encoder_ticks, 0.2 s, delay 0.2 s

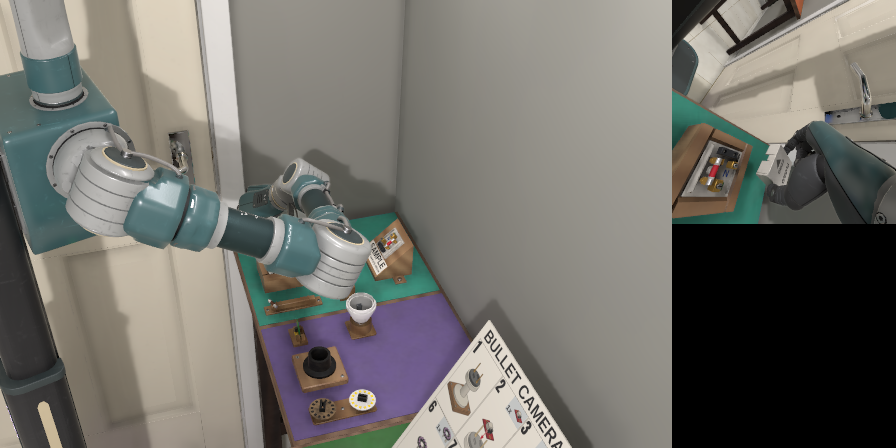R joints 60 22 -91 91 100 -48 -102, 421 147 81, 29 41 -87, -82 57 0, 30, tips 15 14 124, 15 74 125, 6 44 68, -10 40 61, -21 40 55. Torso joints 791. Base. Camera -141 -1093 1115, 41 68 -60, 86 -52 0
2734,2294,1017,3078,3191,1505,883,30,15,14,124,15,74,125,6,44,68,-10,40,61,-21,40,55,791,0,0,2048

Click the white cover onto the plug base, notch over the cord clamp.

2728,2394,987,3274,2767,1651,1488,15,16,35,121,18,53,120,6,44,64,-10,41,57,-21,41,52,790,0,0,2048
